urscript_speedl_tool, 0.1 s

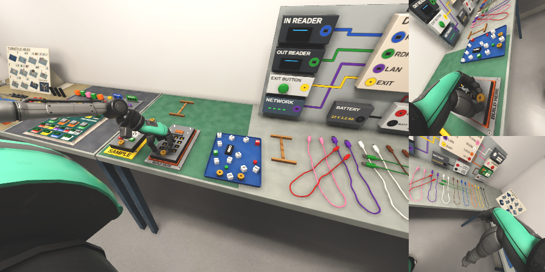R 478 143 -78, -1 100 0, 79 1 61, 96, tips 15 -12 123, 21 106 124, 4 106 125, -13 107 122, -28 104 102. L -172 446 458, 0 100 -2, -92 -1 -39, 20, tips 15 -29 124, 24 -64 125, 6 -64 125, -10 -40 66, -21 -39 59. Base. Camera 505, -2 64 77, 100 3 0

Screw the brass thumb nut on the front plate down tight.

speedl(in_tool([0.000, 0.000, 0.000, 0.00, 0.00, 0.00]), a=5) # right
rq_move(0) # right
set_thumb([0.000, 0.000, 0.000]) # right
set_index([0.000, 0.000, 0.000]) # right
set_middle([0.000, 0.000, 0.000]) # right
set_ring([0.000, 0.000, 0.000]) # right
set_little([0.000, 0.000, 0.000]) # right
speedl(in_tool([-0.001, 0.003, 0.017, -0.01, 0.01, -1.03]), a=5) # left
rq_move(247) # left
set_thumb([0.001, -0.021, 0.000]) # left
set_index([-0.009, -0.004, 0.002]) # left
set_middle([0.000, 0.015, 0.000]) # left
set_ring([0.000, 0.000, 0.000]) # left
set_little([0.000, 0.000, 0.000]) # left
set_base([0.000, 0.000, 0.00])
